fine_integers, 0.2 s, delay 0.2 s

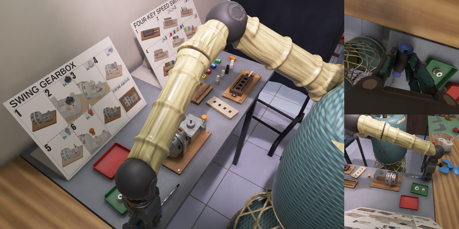R 424 436 34, 0 -4 -100, 100 0 0, 32. Camera 190 639 761, 41 -56 -72, -81 -59 0
42417,43550,3351,22001,22059,-412,3150

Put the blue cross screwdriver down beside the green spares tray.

42435,43669,2735,22157,22193,-72,0
